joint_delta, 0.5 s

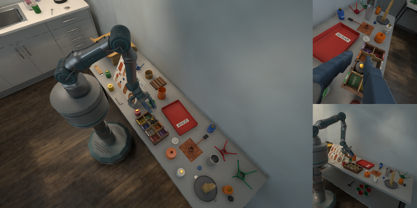R joints 51 54 129 -135 48 3, 242 -468 1019, -10 -71 -70, -99 14 0, 33. Torso joints 438. Base. Camera -246 -814 2090, 45 28 -85, 55 -84 2

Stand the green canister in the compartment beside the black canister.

R360357570655437415500 B500500500
